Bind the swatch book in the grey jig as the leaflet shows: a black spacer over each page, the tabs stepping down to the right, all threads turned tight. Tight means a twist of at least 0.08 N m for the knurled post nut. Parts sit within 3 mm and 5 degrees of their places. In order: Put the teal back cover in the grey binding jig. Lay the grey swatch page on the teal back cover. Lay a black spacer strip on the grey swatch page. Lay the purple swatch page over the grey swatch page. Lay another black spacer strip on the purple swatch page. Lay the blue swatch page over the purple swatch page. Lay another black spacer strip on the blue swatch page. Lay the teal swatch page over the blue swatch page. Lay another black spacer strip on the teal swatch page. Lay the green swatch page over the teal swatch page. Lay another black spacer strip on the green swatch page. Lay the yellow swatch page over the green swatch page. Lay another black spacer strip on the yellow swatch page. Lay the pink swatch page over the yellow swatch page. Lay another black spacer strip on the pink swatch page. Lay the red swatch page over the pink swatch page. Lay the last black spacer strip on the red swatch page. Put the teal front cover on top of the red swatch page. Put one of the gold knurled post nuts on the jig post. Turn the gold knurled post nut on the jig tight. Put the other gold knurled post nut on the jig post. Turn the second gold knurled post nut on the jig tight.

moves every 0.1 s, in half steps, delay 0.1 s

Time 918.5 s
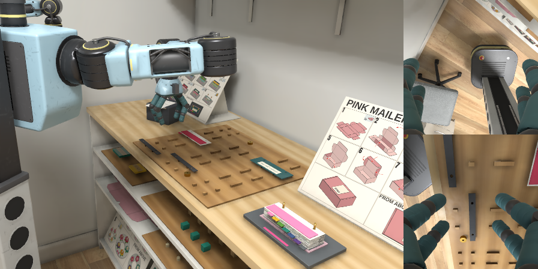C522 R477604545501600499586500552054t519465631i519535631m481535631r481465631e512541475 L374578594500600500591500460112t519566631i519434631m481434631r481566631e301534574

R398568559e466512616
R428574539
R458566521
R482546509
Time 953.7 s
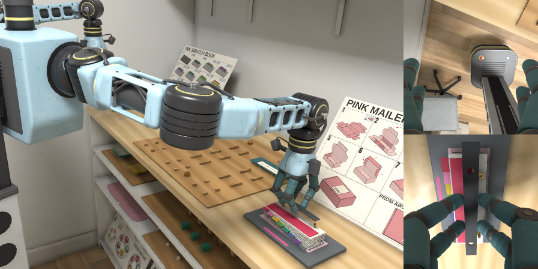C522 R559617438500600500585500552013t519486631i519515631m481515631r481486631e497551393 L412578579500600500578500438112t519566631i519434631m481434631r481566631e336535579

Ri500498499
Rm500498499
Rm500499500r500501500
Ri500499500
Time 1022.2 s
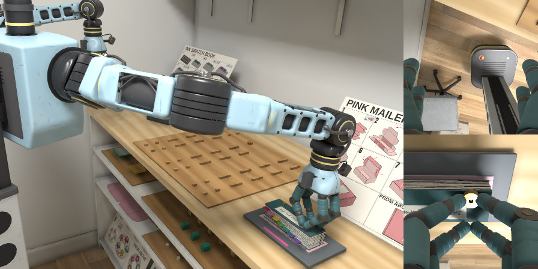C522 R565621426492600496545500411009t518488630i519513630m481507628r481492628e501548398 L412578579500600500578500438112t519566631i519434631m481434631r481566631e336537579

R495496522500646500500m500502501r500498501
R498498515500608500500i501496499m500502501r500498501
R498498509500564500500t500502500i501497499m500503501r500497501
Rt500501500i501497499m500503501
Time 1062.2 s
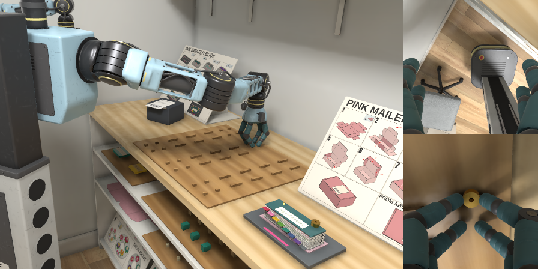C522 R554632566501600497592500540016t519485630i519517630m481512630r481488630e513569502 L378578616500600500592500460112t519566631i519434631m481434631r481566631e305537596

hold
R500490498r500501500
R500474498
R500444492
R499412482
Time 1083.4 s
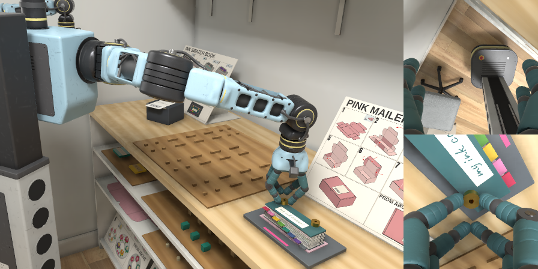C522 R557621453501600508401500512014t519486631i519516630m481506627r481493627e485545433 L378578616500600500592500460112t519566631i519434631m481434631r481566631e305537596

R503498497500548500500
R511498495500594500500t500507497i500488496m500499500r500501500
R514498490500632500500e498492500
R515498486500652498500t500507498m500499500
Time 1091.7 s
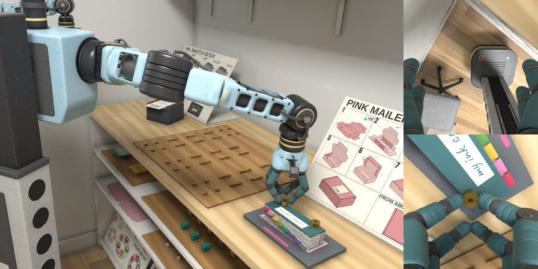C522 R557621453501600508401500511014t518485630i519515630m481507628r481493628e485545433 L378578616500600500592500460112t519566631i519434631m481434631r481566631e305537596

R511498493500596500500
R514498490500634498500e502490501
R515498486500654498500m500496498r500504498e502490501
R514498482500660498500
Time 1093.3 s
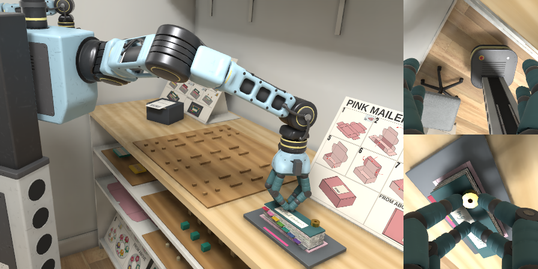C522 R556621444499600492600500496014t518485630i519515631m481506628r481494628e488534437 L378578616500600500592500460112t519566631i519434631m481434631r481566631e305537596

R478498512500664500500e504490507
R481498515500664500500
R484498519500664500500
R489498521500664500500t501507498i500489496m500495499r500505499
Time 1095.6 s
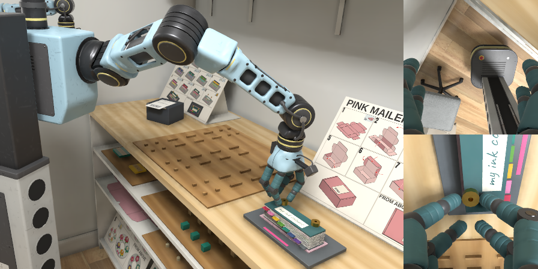C522 R554621453496600507413500451022t518481631i519519631m481514630r481486630e491526443 L378578616500600500592500460112t519566631i519434631m481434631r481566631e305537596

hold
R497498497500486500500
R492498492500442500500i500499500
R486498487500396500500i500498500m500501500r500499500
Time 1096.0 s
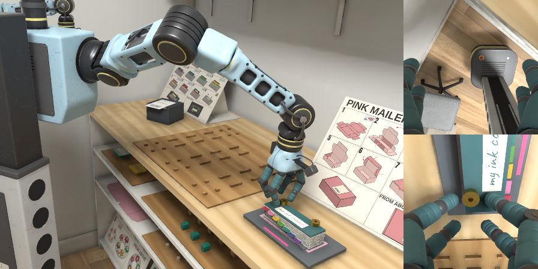C522 R554621453496600507413500451029t518479631i519524631m481520631r481480631e491526443 L378578616500600500592500460112t519566631i519434631m481434631r481566631e305537596

R485498481500362500500
R486498479500346500500
R492498475500338500500i500499500
R496498476500336500500
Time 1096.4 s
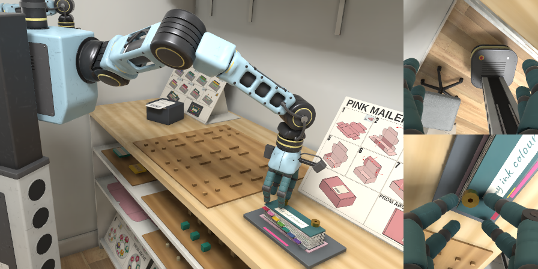C522 R552621451493600503458500409027t518479631i519522631m481521631r481479631e490528441 L378578616500600500592500460112t519566631i519434631m481434631r481566631e305537596

R502496475500336502500
R507496478500336502500
R511496479500336502500
R514498482500336500500
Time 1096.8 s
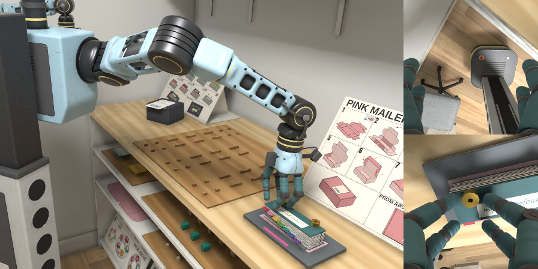C522 R552620447493600496542500409027t518479631i519522631m481521631r481479631e489531439 L378578616500600500592500460112t519566631i519434631m481434631r481566631e305537596

R517498485502336500500
R518498491502336500500
R519498495500336500500
R521498501500336500500
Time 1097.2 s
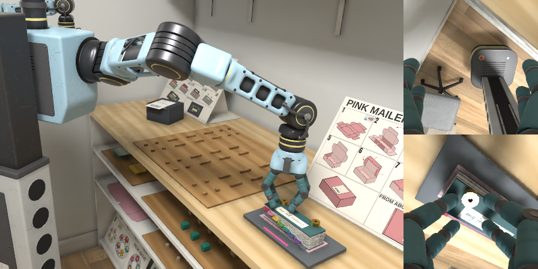C522 R555620444498600493597500474027t518479631i519522631m481522631r481479631e488533437 L378578616500600500592500460112t519566631i519434631m481434631r481566631e305537596

R520500507500336500500
R519500511500336500500
R516498514500336500500
R511498518502336500500
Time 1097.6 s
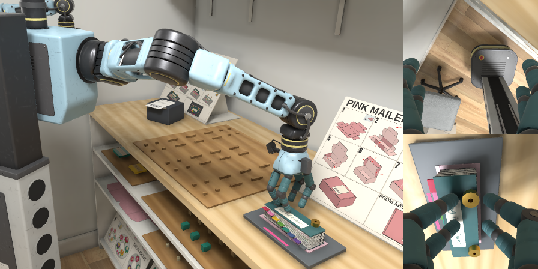C522 R559620445504600493582500557027t518479631i519522631m481522631r481479631e487536436 L378578616500600500592500460112t519566631i519434631m481434631r481566631e305537596

R507498521502336500500
R502500522502336500500
R497500521501334498500
R491500523501334498500
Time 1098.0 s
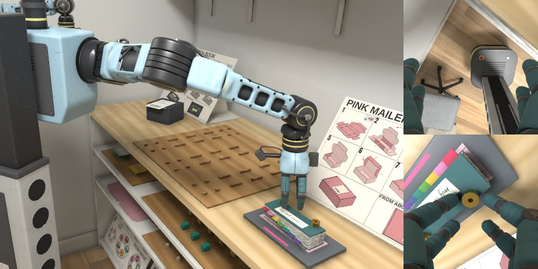C522 R561620448507600499509500600027t518479631i519522631m481522631r481479631e486540435 L378578616500600500592500460112t519566631i519434631m481434631r481566631e305537596

R487500520501334498500
R482500517500336500500
R479498514500336500500
R478498510500350500500
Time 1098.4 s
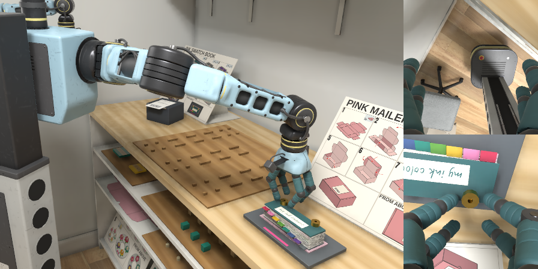C522 R559621452506600506429500571027t518479631i519522631m481522631r481479631e485543433 L378578616500600500592500460112t519566631i519434631m481434631r481566631e305537596

R485498506502394500500
R490498502502440500500
hold
hold
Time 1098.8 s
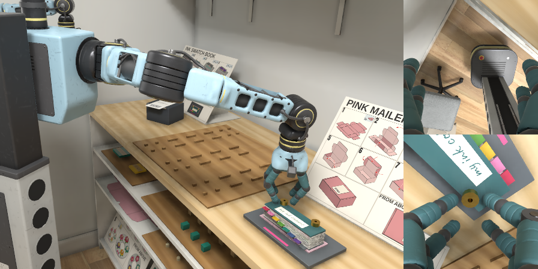C522 R557621453501600508401500514027t518479631i519522631m481522631r481479631e484545433 L378578616500600500592500460112t519566631i519434631m481434631r481566631e305537596

hold
hold
Rt500504500i500495500m500495500r500505500
hold
R500500498t500504500i500495500m500495500r500505500
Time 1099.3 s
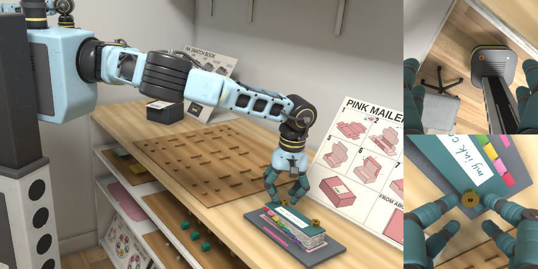C522 R557621453500600508401500510025t518479631i519521631m481521631r481479631e484545433 L378578616500600500592500460112t519566631i519434631m481434631r481566631e305537596

Rt500504500i500495500m500495500r500505500
Ri500495499m500495499r500505499
Rt500505498i500491497m500491497r500509497
Rt500508497i500487495m500488495r500512495
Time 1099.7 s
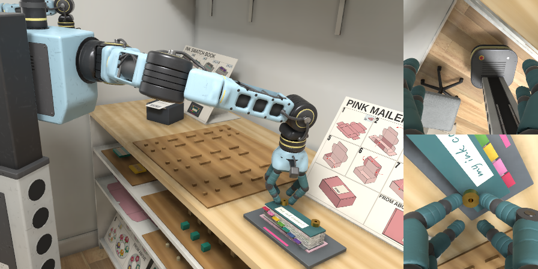C522 R557621453500600508401500510016t518484631i519516631m481515631r481485631e485545433 L378578616500600500592500460112t519566631i519434631m481434631r481566631e305537596

hold
Rt500508497i500486495m500493497r500507497
Rt500507498i500488496
Rt500506498i500489496m500497499r500503499
hold
R500498498500514500500t500506498i500489496m500498499r500502499
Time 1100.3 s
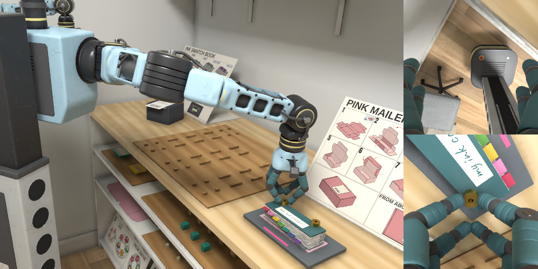C522 R557621453500600508401500510013t518486630i519515631m481506628r481494628e485545433 L378578616500600500592500460112t519566631i519434631m481434631r481566631e305537596

R505500497500558500500t500506498i500490496
R513498495498604500500m500499500r500502500e498496500
R516500490498638500500
R517498485498654499500i500490497
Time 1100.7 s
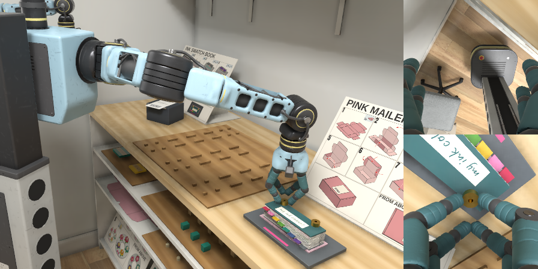C522 R558621453502600508405499532014t518485631i519515631m481507628r481493628e485544433 L378578616500600500592500460112t519566631i519434631m481434631r481566631e305537596

R514498482500660498500t500505499i500491497r500501500
R509498479500662498500
R504498476500664500500i500493498m500499500
R500498475500664500500t500503499i500495499m500502501r500498501
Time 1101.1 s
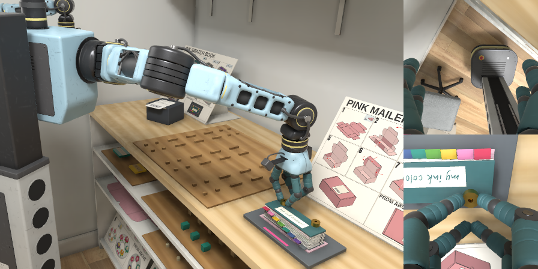C522 R560621450507600503459500591012t518486631i519514631m481507629r481494629e485542434 L378578616500600500592500460112t519566631i519434631m481434631r481566631e305537596

R494500477500664500500t500503499i500496499m500503501r500497501
R490500478500664498500t500502499m500503501r500497501
R484498479500664498500
R481498482500664498500i500499500m500502501r500498501
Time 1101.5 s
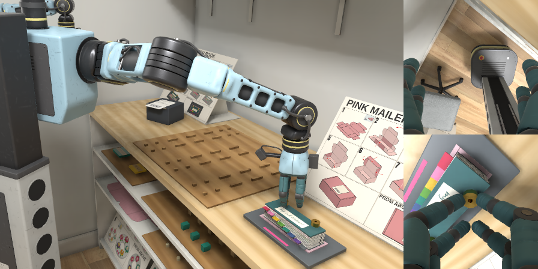C522 R560621447507600497543500590010t518487630i519513631m481509629r481491630e486539435 L378578616500600500592500460112t519566631i519434631m481434631r481566631e305537596

R478498487500664500500t501501500
R477498491500664500500r500498501
R474498496500664500500
R475500500498664500500m500501500
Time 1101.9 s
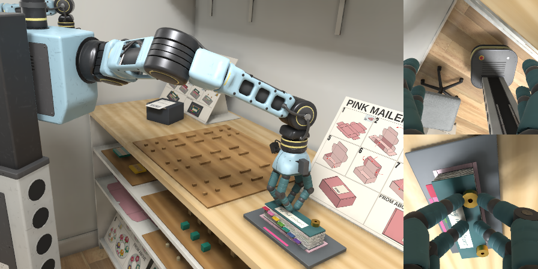C522 R557621444502600492597500525013t518485631i519514631m481511630r481490631e487535437 L378578616500600500592500460112t519566631i519434631m481434631r481566631e305537596

R475498506498664500500t500501500e506488509
R478498510498664500500
R481498515500664500500i500499500r500499500
R484500517500664500500
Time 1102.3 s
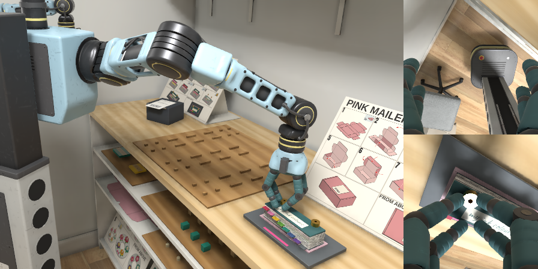C522 R554621445495600493582500442011t519486631i519513631m481511630r481489631e488533438 L378578616500600500592500460112t519566631i519434631m481434631r481566631e305537596

R489500519500664500500
R493500522500664500500
R498498523500662500500i500500499m500502501r500499500
R504498522500662500500i500499500m500501501r500501500
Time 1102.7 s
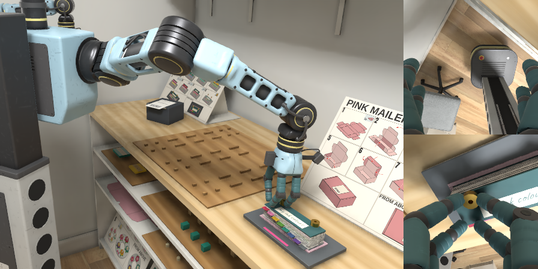C522 R552621448492600499508500400011t519486631i519513631m481512630r481488631e489530440 L378578616500600500592500460112t519566631i519434631m481434631r481566631e305537596

R507498521500662500500
R509498518500650500500
R507500513500606500500
R504500507500560500500
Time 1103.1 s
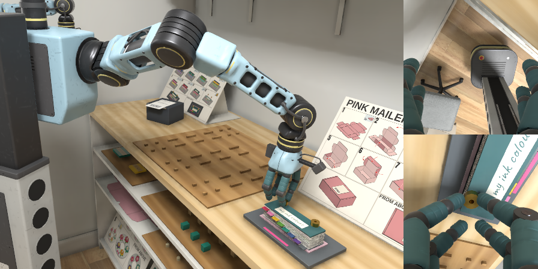C522 R553621452494600505431500428011t519486631i519514631m481513631r481488631e490527442 L378578616500600500592500460112t519566631i519434631m481434631r481566631e305537596

Ri500498499r500499500
hold
hold
hold
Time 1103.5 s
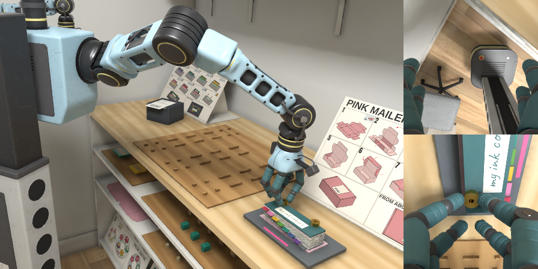C522 R554621452496600506414500449013t519485631i519515632m481513631r481488631e491526443 L378578616500600500592500460112t519566631i519434631m481434631r481566631e305537596

Rt500501500i500498500
Ri500499500
Rt500499500i500501500m500502500r500499500
Rt500497500i500503500m500504500r500496500
Rt500493500i500506500m500508500r500492500
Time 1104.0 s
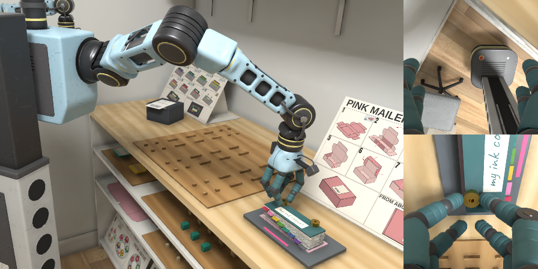C522 R554620452496600506414500449017t519484632i519517632m481513631r481487631e491526443 L378578616500600500592500460112t519566631i519434631m481434631r481566631e305537596

Ri500507499m500508500r500492500
Rt500497499
Rm500503500
R497498497500486500500i500503500
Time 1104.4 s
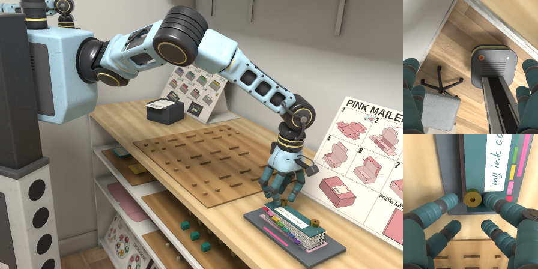C522 R554621453496600507414500449028t519478631i519522631m481521631r481480631e491526443 L378578616500600500592500460112t519566631i519434631m481434631r481566631e305537596

R492498492500442500500r500499500
R487500489500410500500i500500501
R489500488502420500500i500498500
R492498492502450500500
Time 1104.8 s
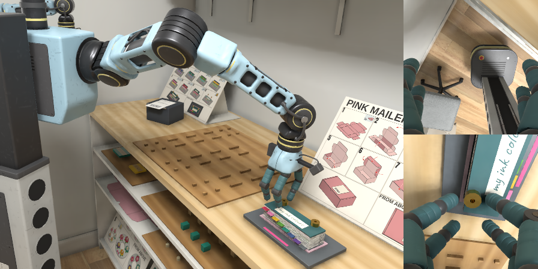C522 R553621452494600505432500427029t519479631i519524631m481522631r481479631e491527442 L378578616500600500592500460112t519566631i519434631m481434631r481566631e305537596

Ri500498500
R498500499500492500500i500498500
hold
hold
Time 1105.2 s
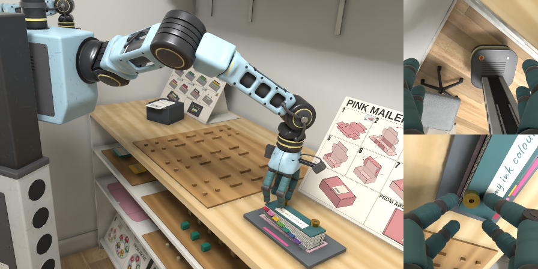C522 R553621451494600505444500417027t519479631i519522631m481522631r481478631e490528442 L378578616500600500592500460112t519566631i519434631m481434631r481566631e305537596

Rt500504500i500495500m500494500r500505500
R496500501
Rt500504500m500494500r500505500
Rt500504501i500495500m500495500r500505500
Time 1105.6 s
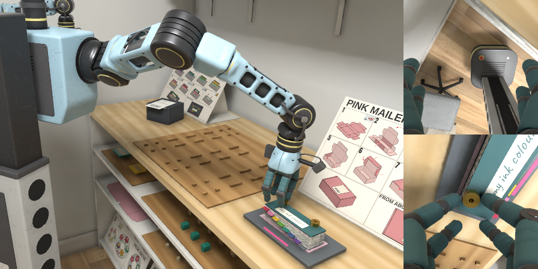C522 R552621451493600504444500417021t519482631i519519631m481517631r481482631e490528442 L378578616500600500592500460112t519566631i519434631m481434631r481566631e305537596

Rt500504501i500495500
R498500500500502500500t500501500i500497499m500496499r500503499
R499500502500514500500t500504498i500491497m500492497r500507497
R500500502500526500500t500507496i500486495m500488495r500512495
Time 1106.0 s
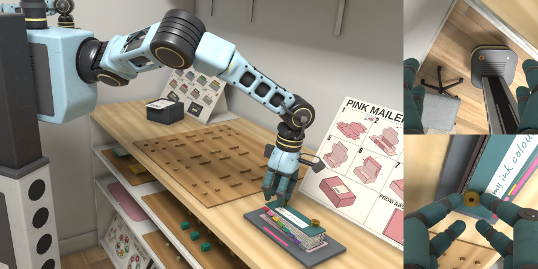C522 R552621451494600504443500418017t519484632i519517631m481513631r481486631e490528442 L378578616500600500592500460112t519566631i519434631m481434631r481566631e305537596

R501500504502536500500i500487495m500489495
R501500504502540500500t500507497i500487495m500492496
R503498503500542500500t500508497i500487495m500493497r500507497
R503498503500542500500
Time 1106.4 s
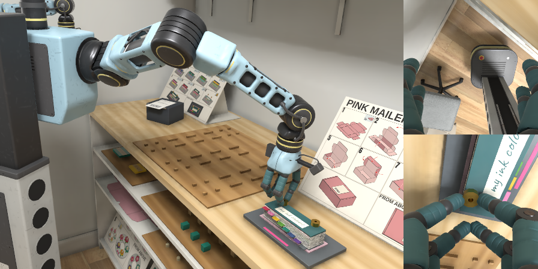C522 R553621452494600506430500429013t519486630i519515630m481506628r481493628e490527442 L378578616500600500592500460112t519566631i519434631m481434631r481566631e305537596

R501498504500530500500
Rm500493497
hold
hold
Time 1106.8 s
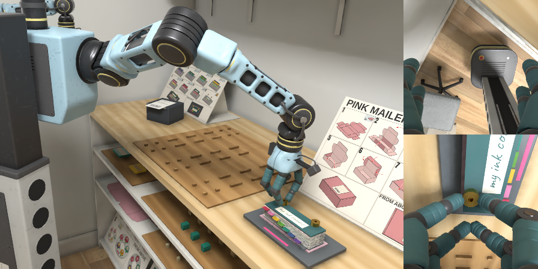C522 R553621453495600506419500441013t519485630i519515631m481505628r481493628e491526443 L378578616500600500592500460112t519566631i519434631m481434631r481566631e305537596

hold
hold
R498500500500510500500
R500500500500518500500
R500500502500526500500
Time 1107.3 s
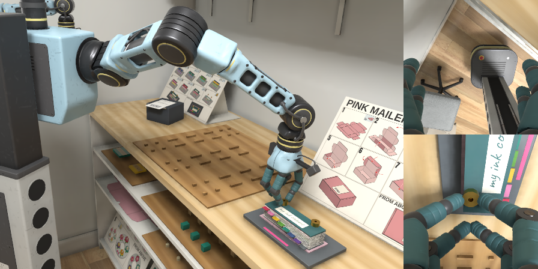C522 R553621453495600506418500443013t519485630i519515630m481505628r481493628e491526443 L378578616500600500592500460112t519566631i519434631m481434631r481566631e305537596

R502498501500530500500
R502498501500530500500
R502498501500530500500
hold
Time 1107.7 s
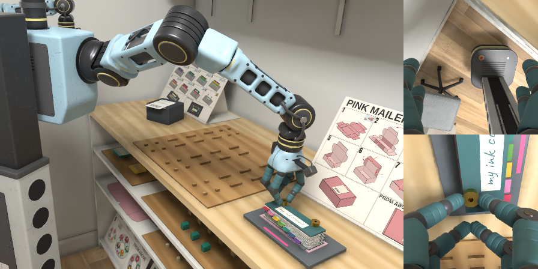C522 R554621453496600507410500456013t519485630i519515631m481505628r481493628e491526444 L378578616500600500592500460112t519566631i519434631m481434631r481566631e305537596

hold
R498498500502506500500
hold
hold
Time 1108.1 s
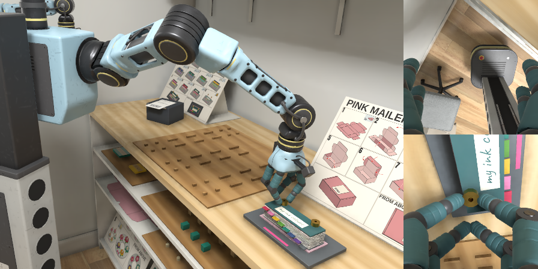C522 R554621453497600507407500463011t519486630i519514630m481505628r481494628e491525444 L378578616500600500592500460112t519566631i519434631m481434631r481566631e305537596

hold
Rt500506498i500490496m500495498r500504498
Rt500502499i500496499m500498499r500502499
Rt500499500i500501500m500501500r500500499
Rt500498500i500502500m500503500r500498500
R498500499t500496500i500504500m500504500r500496500
Rt500494500i500506500m500511501r500490502
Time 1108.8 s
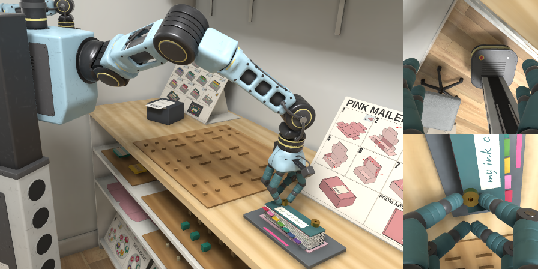C522 R554621453497600508407500463017t519484630i519516631m481507629r481492628e491525444 L378578616500600500592500460112t519566631i519434631m481434631r481566631e305537596

Ri500507500m500512502r500489502
Rt500498501i500507501m500510502r500491502
R496500499500494500500i500506501r500494502
R493498496500460500500i500505501m500504501
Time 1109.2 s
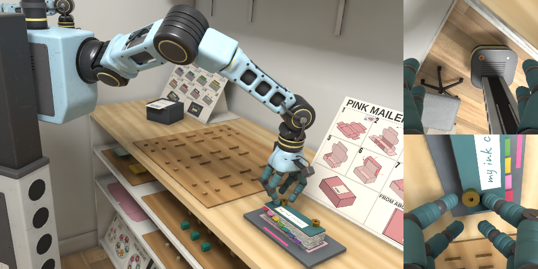C522 R554621453497600508407500463027t519478631i519521630m481518630r481482630e491526444 L378578616500600500592500460112t519566631i519434631m481434631r481566631e305537596

R488498493500422500500
R484496488500392500500
R486496485502378500500r500499500
R487498483502372500500i500500501
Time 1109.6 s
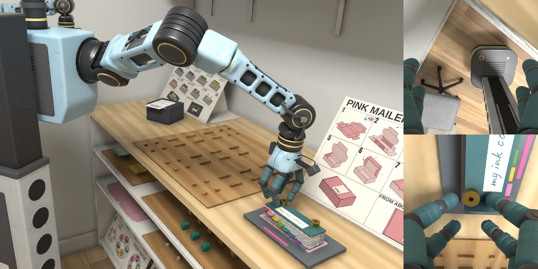C522 R553621452494600506423500437030t519479631i519525631m481521631r481479631e491527443 L378578616500600500592500460112t519566631i519434631m481434631r481566631e305537596

R489498480502370500500i500497500
R493498479500368500500i500496500
R497500480500368500500i500496499
R501500479500368500500
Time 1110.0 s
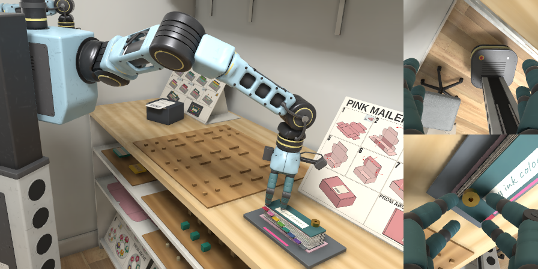C522 R552620450492600502480500402029t519479631i519524632m481521631r481479631e489529440 L378578616500600500592500460112t519566631i519434631m481434631r481566631e305537596

R501500481500374500500
R500500485500408500500
R500500492500446500500
R499500496500476500500
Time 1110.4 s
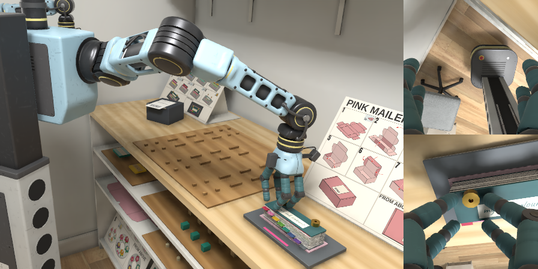C522 R552621447492600496544500410027t519479631i519522631m481521631r481479631e489531439 L378578616500600500592500460112t519566631i519434631m481434631r481566631e305537596

hold
hold
hold
R498498499
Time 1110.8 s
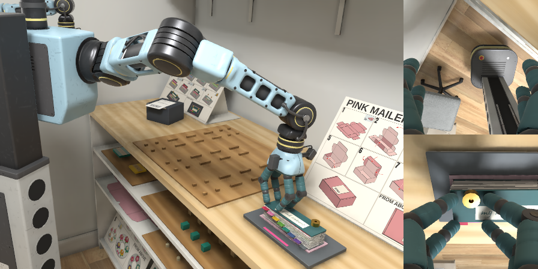C522 R552621446493600495554500416027t519479631i519521631m481521631r481479631e489531439 L378578616500600500592500460112t519566631i519434631m481434631r481566631e305537596

Rt500505500i500496500m500495500r500505500
hold
Rt500506500m500495500r500505500
Rt500504500i500496500m500495500r500505500
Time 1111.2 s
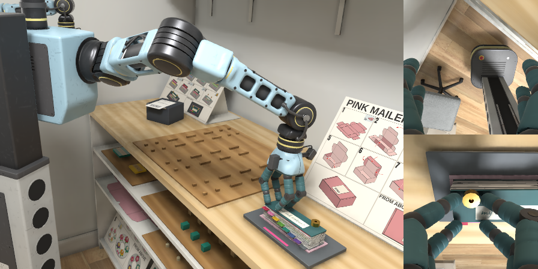C522 R552621446493600495554500416020t519483631i519519631m481518631r481482631e489531439 L378578616500600500592500460112t519566631i519434631m481434631r481566631e305537596

Ri500496500
Ri500496500
Rt500504498i500496498m500495498r500505498
Rt500508497i500491497m500490496r500510496
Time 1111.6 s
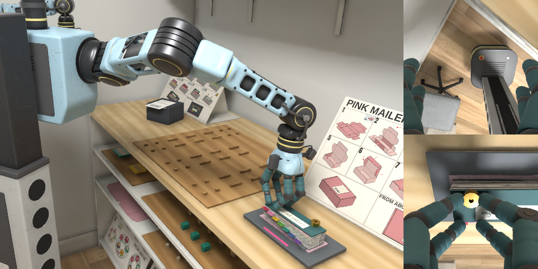C522 R552621446493600495553500415013t519486631i519515631m481514631r481486631e489531439 L378578616500600500592500460112t519566631i519434631m481434631r481566631e305537596

Ri500491497m500490496r500510496
Ri500493498m500494498r500506498
R498498500502504500500t500504499i500495498m500499500r500501500
R496498501500520500500t500503500i500496499m500501501r500499501
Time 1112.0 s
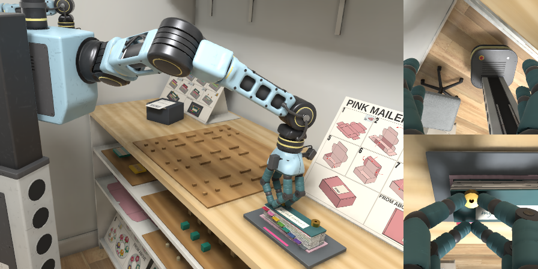C522 R552621446493600495553500415010t519488630i519514630m481507628r481493628e489531439 L378578616500600500592500460112t519566631i519434631m481434631r481566631e305537596

R495498503500534500500t499500500i500501500m500506502r500494502
R495500505500546500500m500506502
R496500507500552498500t500499500
R496498507500554498500
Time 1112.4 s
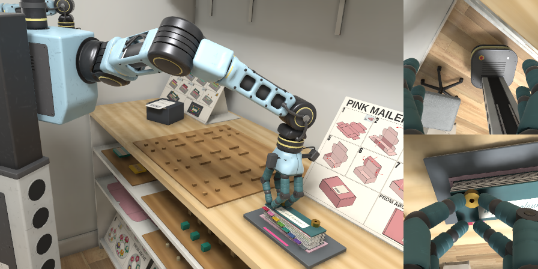C522 R552621447492600497538500408011t518488631i519515630m481511630r481489630e489531439 L378578616500600500592500460112t519566631i519434631m481434631r481566631e305537596

R496498507500554500500t500501500i500498500m500499500r500501500
R496498507500554500500t500503499i500496499m500496499r500504499
R498498507500554500500
R498498507500554500500i500497499m500498499r500502499
